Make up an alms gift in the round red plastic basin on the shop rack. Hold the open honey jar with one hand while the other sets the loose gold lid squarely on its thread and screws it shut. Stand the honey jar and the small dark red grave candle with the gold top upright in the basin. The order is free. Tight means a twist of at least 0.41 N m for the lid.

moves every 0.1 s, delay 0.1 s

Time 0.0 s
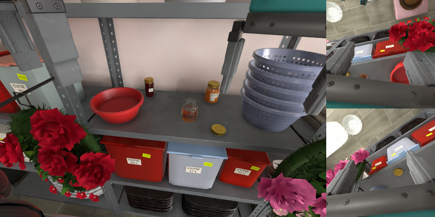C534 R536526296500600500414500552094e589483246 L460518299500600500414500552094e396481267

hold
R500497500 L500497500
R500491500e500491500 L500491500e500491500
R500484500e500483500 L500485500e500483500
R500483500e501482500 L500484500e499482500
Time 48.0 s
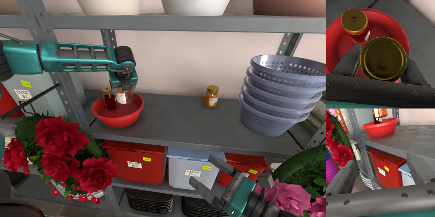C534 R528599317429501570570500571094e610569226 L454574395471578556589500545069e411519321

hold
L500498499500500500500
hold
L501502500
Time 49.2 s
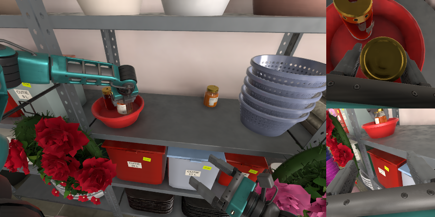C534 R528599317429501570570500571094e610569226 L453589395471578556589500546069e413523323

hold
hold
hold
hold
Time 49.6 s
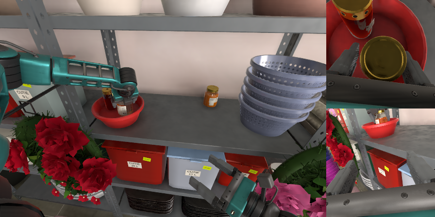C534 R528599317429501570570500571094e610569226 L453590395471578556589500546082e413524323

L500500500
hold
hold
L501497498
L502493496
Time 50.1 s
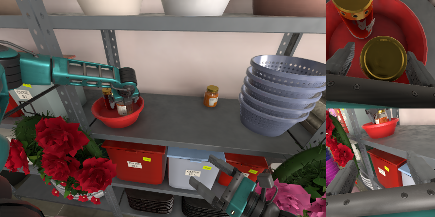C534 R528599317429501570570500571094e610569226 L453590395471578556589500546094e413524323

L504486493
L505481490
L507476486
L509474483
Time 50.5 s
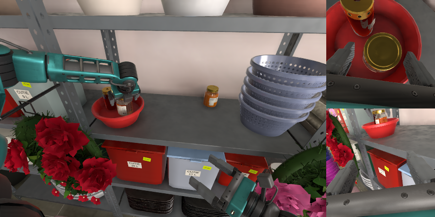C534 R528599317429501570570500571094e610569226 L455583391471578556589500546094e411523322

L511476478
L514478474
L515483473
L514487474
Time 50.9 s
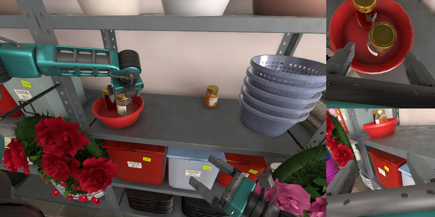C534 R528599317429501570570500571094e610569226 L461573381471578556589500546094e410520321

L510492480
L506496487
L503498495
L501499499
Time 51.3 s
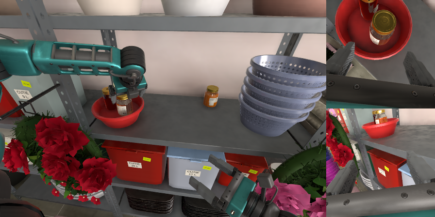C534 R528599317429501570570500571094e610569226 L465569374471578556589500546094e411519321

hold
hold
hold
hold
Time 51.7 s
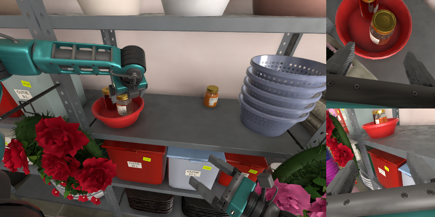C534 R528599317429501570570500571094e610569226 L465569374471578556589500546094e411519321

hold
hold
hold
hold
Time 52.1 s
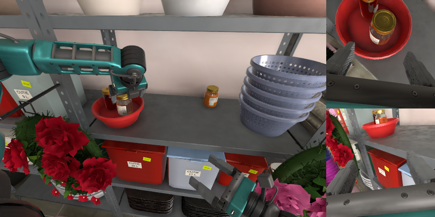C534 R528599317429501570570500571094e610569226 L465569374471578556589500546094e411519321

done
